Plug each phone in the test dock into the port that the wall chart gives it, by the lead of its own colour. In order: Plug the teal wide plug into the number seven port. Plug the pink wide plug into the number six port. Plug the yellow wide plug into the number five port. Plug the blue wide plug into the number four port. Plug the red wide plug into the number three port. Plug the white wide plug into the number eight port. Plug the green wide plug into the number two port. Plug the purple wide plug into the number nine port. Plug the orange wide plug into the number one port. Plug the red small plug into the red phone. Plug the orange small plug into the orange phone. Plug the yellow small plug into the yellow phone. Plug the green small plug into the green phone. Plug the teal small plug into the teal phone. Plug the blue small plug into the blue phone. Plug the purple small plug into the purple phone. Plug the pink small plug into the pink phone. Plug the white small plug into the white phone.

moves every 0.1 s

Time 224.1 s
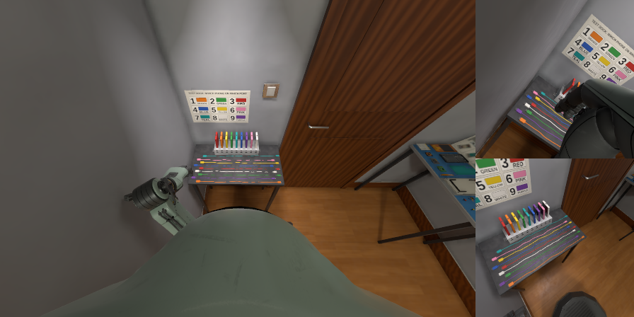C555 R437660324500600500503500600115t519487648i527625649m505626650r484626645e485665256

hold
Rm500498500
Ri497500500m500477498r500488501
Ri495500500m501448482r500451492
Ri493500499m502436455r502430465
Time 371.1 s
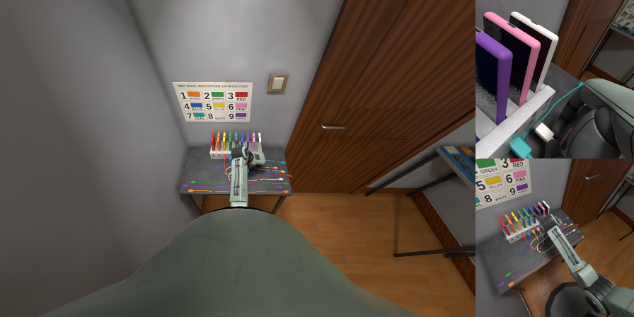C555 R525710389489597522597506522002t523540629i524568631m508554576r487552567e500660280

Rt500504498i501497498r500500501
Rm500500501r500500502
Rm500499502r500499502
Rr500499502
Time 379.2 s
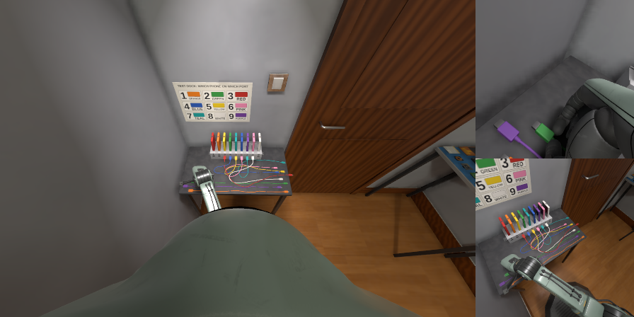C555 R438718361477597490483506598001t522541630i524569631m508552589r487548580e493666258

Rt500501498i500498498m500500499r500500498
Rt501502498i501497498m500500496r500500496
R500499499t501504498
R500494499m500500496r500500496
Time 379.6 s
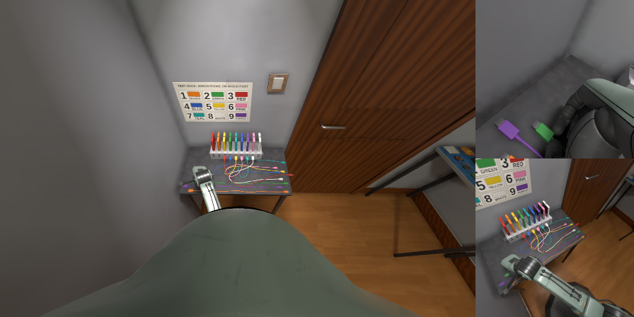C555 R438717360477597490483506598001t523540628i525569630m508552585r487548577e493666258

R500491500m500500496r500500497
R500490500t500502499i500498499m500500496r500500497
R500491500m500501497r500501498
R500492500m500500499
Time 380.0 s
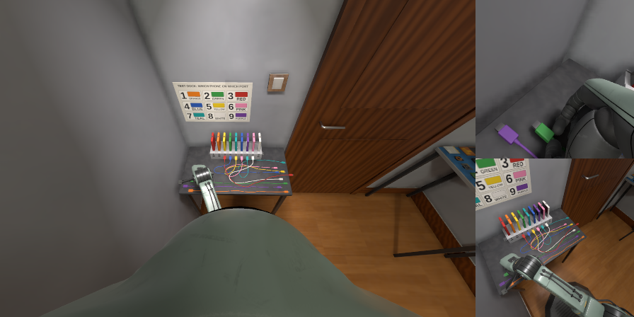C555 R438713360477597490483506598001t522540628i524569630m508553581r487549573e493666258

R500494501
hold
R500500500499499500500
hold
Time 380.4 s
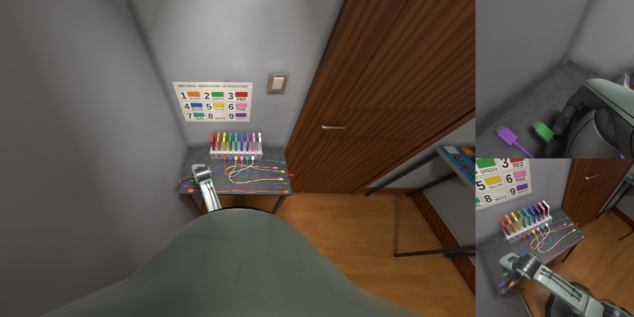C555 R438712360477597489482507598001t522540628i524569630m508552581r487549573e493666258

R500500500500500500500
hold
hold
R507487499
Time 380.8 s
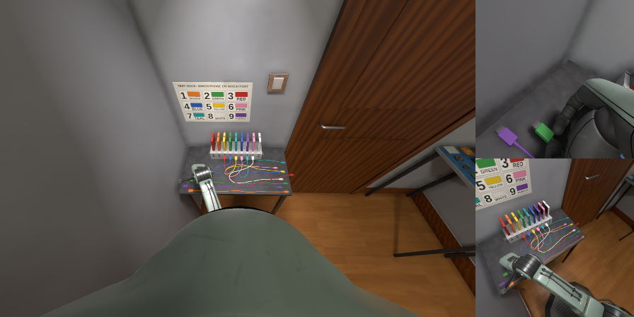C555 R438712360477597489482507598001t522540628i524569630m508552581r487549573e493666258

R513472500t500503499
R518462502500503500500t500504499i500497499r500501499
R521460503500506500500t500505498i500496498m500501498r500501498
R519469505500511500500i501495498m500500497r500501497
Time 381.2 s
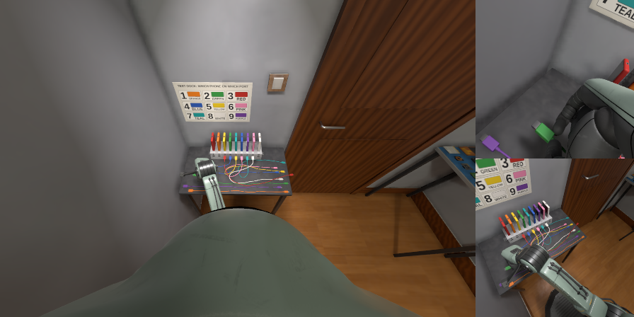C555 R446696361476597492489506599001t522541629i524569630m508553580r487550571e494666258

R516480507499515500500t501506497m500500497r500501497
R513489508499517500500t501507497i501494497m500501497r500501497
R510494509500517499500i501493497
R509496509500517499500m500501498
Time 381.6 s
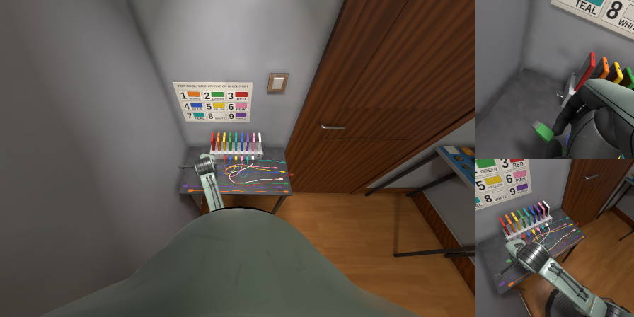C555 R452691365475597497515507599002t522541629i524569631m508554577r487551568e493665260

R508498508500518499500t501508497
R508500508500518499500
R507500508500517500500
R507501508500517500500
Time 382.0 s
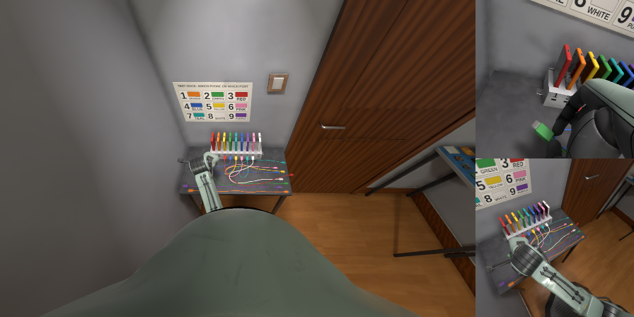C555 R455691369475597504541507591001t522541629i524569631m508554576r487551568e492665262

R507501509500517499500
R507501509500517499500
R506501508500517499500
R507501508500517499500
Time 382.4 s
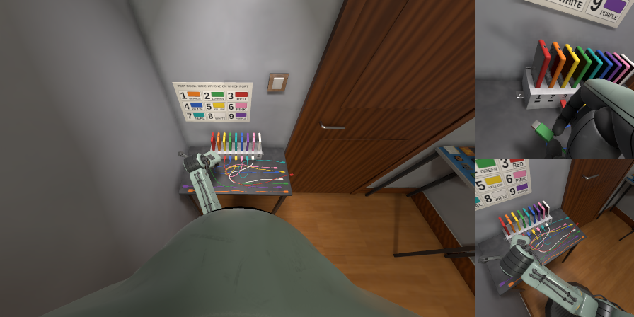C555 R458692372478597510563506577001t522541629i524569631m508554576r487551568e489664266

R507502509500517500500
R508503509500518500500
R508504509500518499500
R508506509500517499500
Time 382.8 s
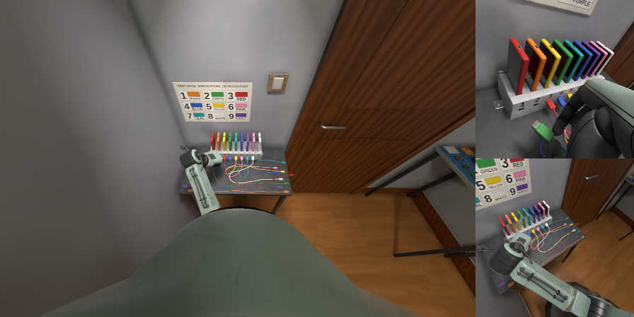C555 R462693377481597516582506557001t522541629i524569631m508554576r487551568e486662272

R509510509500517500500
R511515510500517500500
R512521511500516499500
R513526511500515499500
